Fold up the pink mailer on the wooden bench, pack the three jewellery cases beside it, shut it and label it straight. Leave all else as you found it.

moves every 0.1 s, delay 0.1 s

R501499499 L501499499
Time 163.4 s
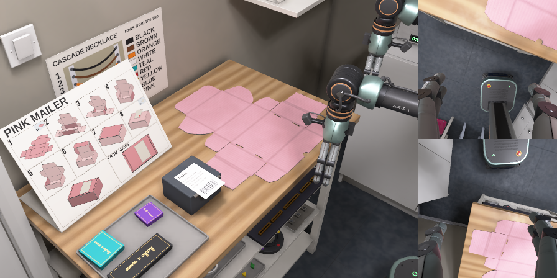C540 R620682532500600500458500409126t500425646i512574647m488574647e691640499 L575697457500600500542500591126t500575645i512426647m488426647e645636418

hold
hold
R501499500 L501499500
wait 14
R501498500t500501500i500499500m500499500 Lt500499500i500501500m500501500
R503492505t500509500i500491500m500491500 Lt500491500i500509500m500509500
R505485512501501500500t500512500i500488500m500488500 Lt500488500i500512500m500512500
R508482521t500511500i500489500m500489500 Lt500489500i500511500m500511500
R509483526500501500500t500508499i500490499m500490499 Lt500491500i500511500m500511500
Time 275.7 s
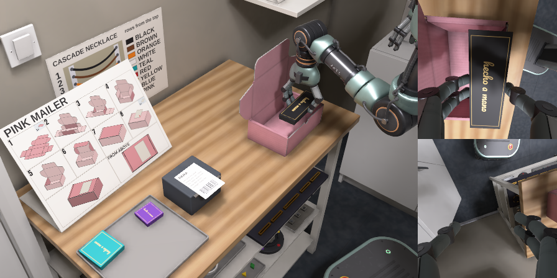C540 R658678575477597506419484444086t500448646i512551647m488551647e714658516 L568700521502600501577499436049t500533645i512467646m488467646e610658455

hold
hold
hold
hold
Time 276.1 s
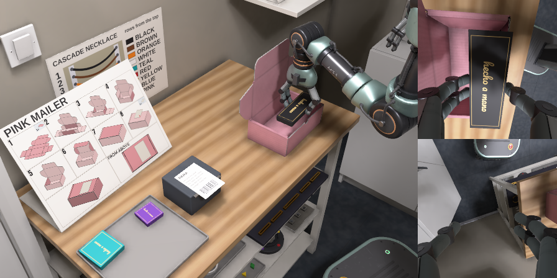C540 R657677574478597506419485444086t500448646i512551647m488551647e714658516 L567700520502600502577499437049t500533645i512467646m488467646e609658455

hold
hold
L493500503
L488501509500500501500
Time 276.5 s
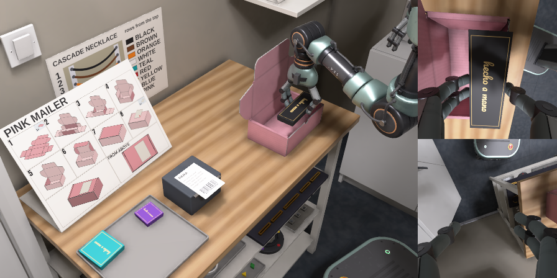C540 R657677574478597506419485444086t500448646i512551647m488551647e714658516 L567700521502600502577499437049t500533645i512467646m488467646e610658455

L484507514499500502500
L483515514
L489525508499500501500
L496532502
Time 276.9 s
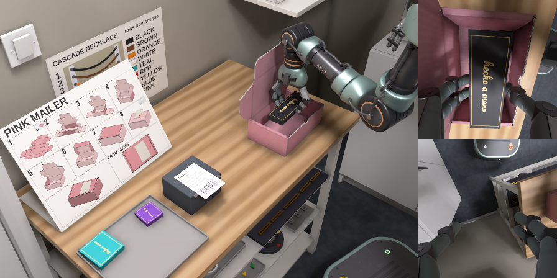C540 R657678575478597506419485444086t500448646i512551647m488551647e714658516 L560705526501600500577500437049t500533645i512467646m488467646e603657459

L500535499
L501534498
L501527499
L501517500
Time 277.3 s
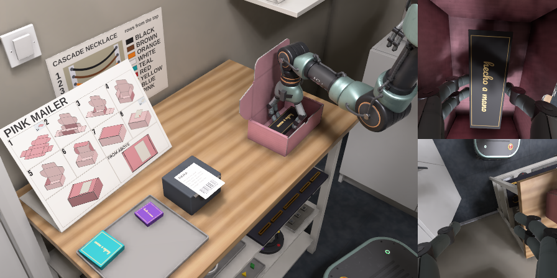C540 R657677574478597506419485444086t500448646i512551647m488551647e714658516 L559721526501600500577499437049t500533645i512467646m488467646e601657459

L500509500
L500505499
hold
hold
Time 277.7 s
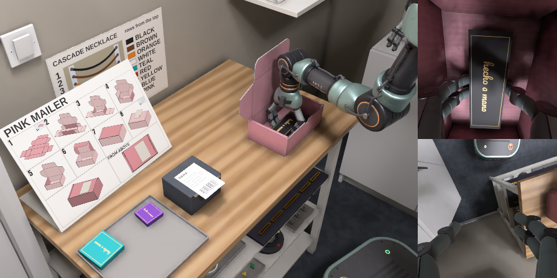C540 R657677574478597506419485444086t500448646i512551647m488551647e714658516 L559725527500600500577500437049t500533645i512467646m488467646e601657459

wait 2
Lt500492498i500506499m500506499
Lt500499500i500501500m500500501
Lt500501500i500498500m500498500
Lt500502500i500497500m500497500
Lt500503500i500496500m500496500
Lt500503500m500497500
Li500498500
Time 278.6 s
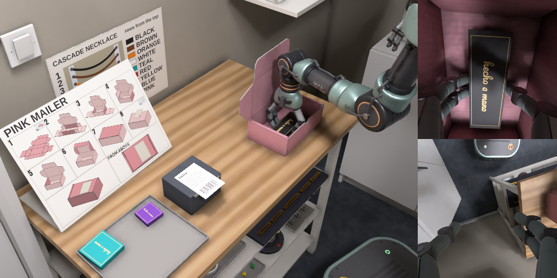C540 R657677574478597506419485444086t500448646i512551647m488551647e714658516 L559725527500600500577500437058t500538645i512463646m488463647e601657459

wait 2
L501498499
L501491499
L500479499
L501464498
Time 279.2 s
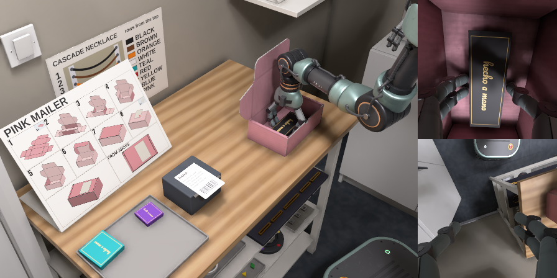C540 R657677574478597506419485444086t500448646i512551647m488551647e714658516 L559723527500600500577500437059t500539645i512463646m488462646e601657459

L503450497
L503449492500504500500
L499462482500512500500
L492476468499519500500
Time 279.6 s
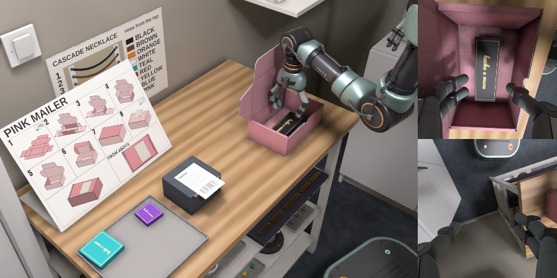C540 R657677574478597506419485444086t500448646i512551647m488551647e714658516 L560705525500600501576501435059t500539645i512462646m488462646e603657459

L483487455499523500500
L477492446500524499500
L477495446500524499500
L481497455500526500500
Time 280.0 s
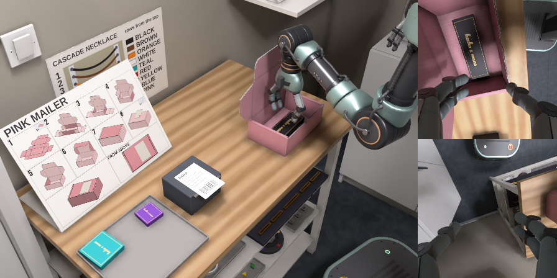C540 R657678575478597506419485444086t500448646i512551647m488551647e714658516 L554698508500600501551501414059t500539645i512462646m488462646e594659441

L487498469500526500500
L492499482499525500500
L493500488499526500500
L493500490500526500500
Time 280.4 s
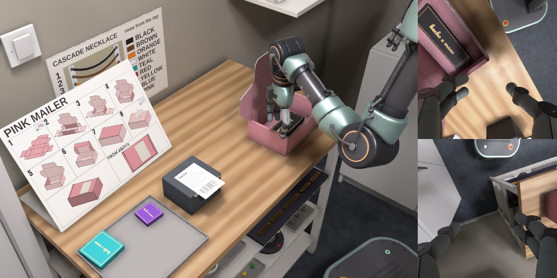C540 R657677574478597506419485444086t500448646i512551647m488551647e714658516 L547697493500600500515500401059t500539645i512462646m488462646e582654423

L492499490500525500500
L492499491500526500500
L492500493500526500500
L492501496500526500500
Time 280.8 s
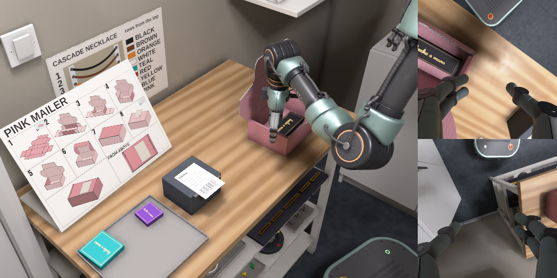C540 R657677574478597506419485444086t500448646i512551647m488551647e714658516 L543697489500600500475500403059t500539645i512462646m488462646e576651418

L491501498500526500500
L491501499500525500500
L491501500500525501500
L492501500500522501500
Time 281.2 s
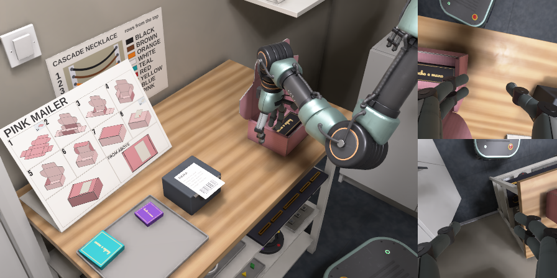C540 R657677574478597506419485444086t500448646i512551647m488551647e714658516 L539698488501600500440500420059t500539645i512462646m488462646e573649417

L494501500501517500500
L497500501501510500500
hold
hold
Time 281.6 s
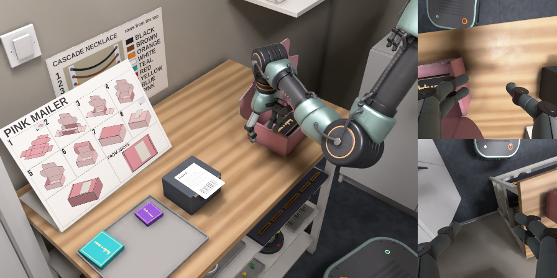C540 R657677574478597506419485444086t500448646i512551647m488551647e714658516 L536699488500600501421501438059t500539645i512462646m488462646e571648417

hold
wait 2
L502499499
hold
hold
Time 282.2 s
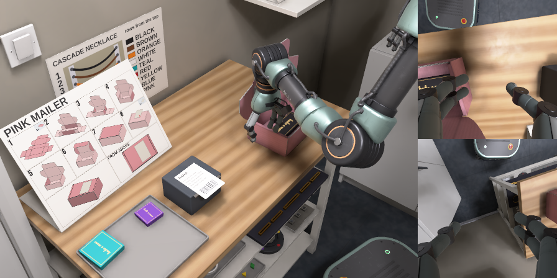C540 R657677574478597506419485444086t500448646i512551647m488551647e714658516 L537699489500600501421501439059t500539645i512462646m488462646e571648417

L501499500
hold
hold
B500505502
B501515506
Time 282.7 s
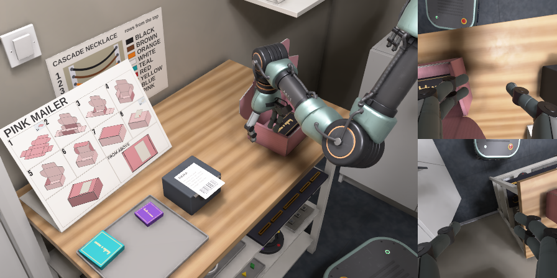C540 R657677574478597506419485444086t500448646i512551647m488551647e714658516 L537699489500600501421500439059t500539645i512462646m488462646e572648417

B501526511
B501537515
B501546518
B502553521
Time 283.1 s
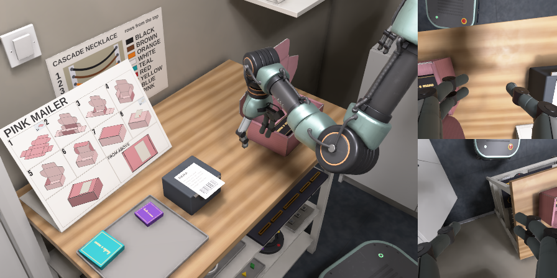C540 R646678569477597505420484442086t500448646i512551647m488551647e703658512 L528698480500600500423500436059t500539645i512462646m488462646e564648409

B502559525
B501563526
B501565527
B501567528
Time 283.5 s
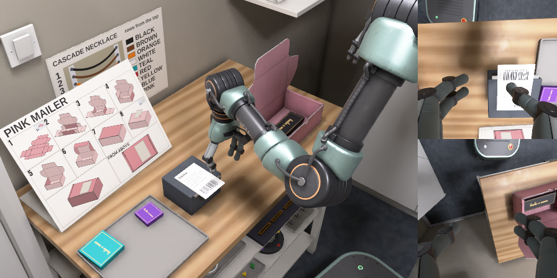C540 R616677554477597504425485436086t500448646i512551647m488551647e678658502 L505699456500600501428500431059t500539645i512462646m488462646e547648389

B502564527
B502562526
B501558524
B501551521
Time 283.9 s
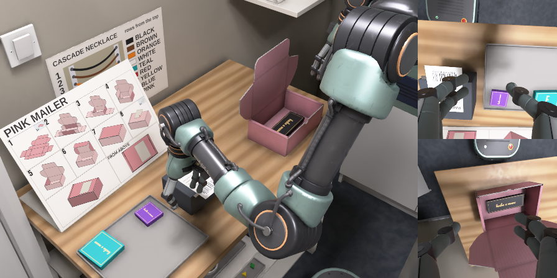C540 R584677533477597502430485430086t500448646i512551647m488551647e651658487 L481699427500600501434501425059t500539645i512462646m488462646e529648363

B501544518
B501534514
B501525510
B501514506
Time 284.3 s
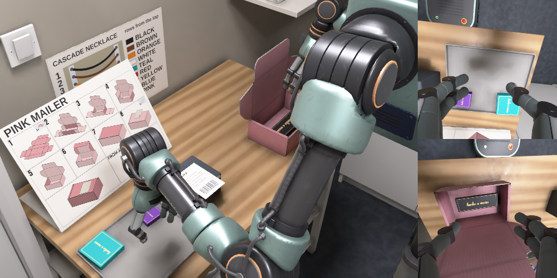C540 R563677518477597501434485426086t500448646i512551647m488551647e633658476 L466699406500600501438501422059t500539645i512462646m488462646e518648345

hold
hold
hold
hold
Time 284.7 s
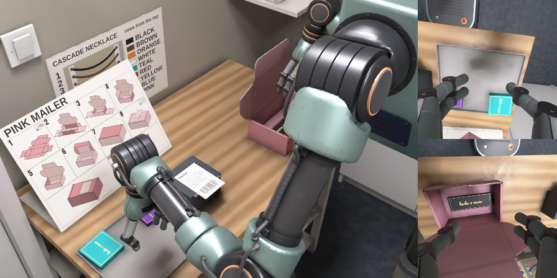C540 R559677515477597500435485425086t500448646i512551647m488551647e629658474 L464699403500600501439501421059t500539645i512462646m488462646e516648342

hold
Rt500504500i500498500m500498500 L492504500t500503500i500497500m500498500
Rt500512500i500489500m500490500 L484508504t500511500i500489500m500489500
Rt500512500i500488500m500489500 L475512507t500513500i500487500m500487500
